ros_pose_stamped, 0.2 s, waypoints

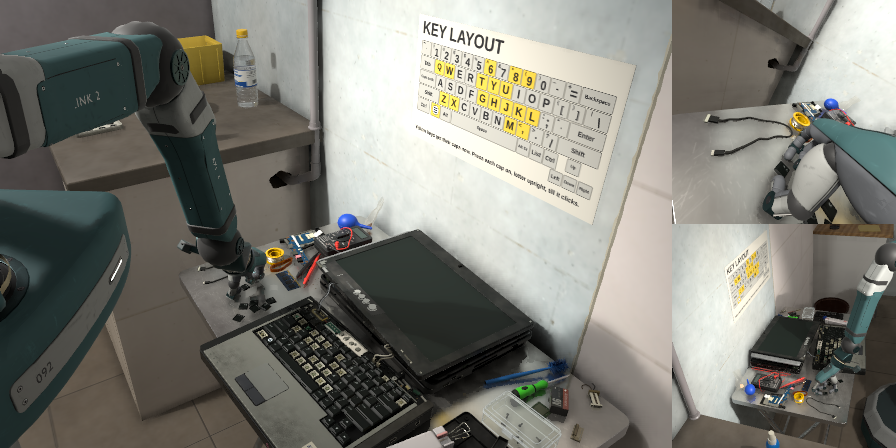R 152 591 -4, -19 12 -97, 46 89 1, 16, tips 17 25 106, 17 68 107, 7 43 71. Base. Camera 387 -313 695, -4 86 -51, 100 5 0
pose: {position: {x: 0.1516, y: 0.5913, z: -0.0044}, orientation: {x: -0.236, y: -0.965, z: -0.034, w: 0.108}}
gripper: {position: 0.0157}
thumb: {thumb_x: 0.0174, thumb_y: 0.0250, thumb_z: 0.1057}
index: {index_x: 0.0172, index_y: 0.0680, index_z: 0.1073}
middle: {middle_x: 0.0066, middle_y: 0.0434, middle_z: 0.0713}
base: {forward: 0.0000, left: 0.0000, turn_left: 0.000}

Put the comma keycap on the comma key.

pose: {position: {x: 0.1520, y: 0.5911, z: -0.0053}, orientation: {x: -0.260, y: -0.956, z: -0.048, w: 0.128}}
gripper: {position: 0.0152}
thumb: {thumb_x: 0.0172, thumb_y: 0.0263, thumb_z: 0.1068}
index: {index_x: 0.0181, index_y: 0.0632, index_z: 0.1083}
middle: {middle_x: 0.0066, middle_y: 0.0435, middle_z: 0.0735}
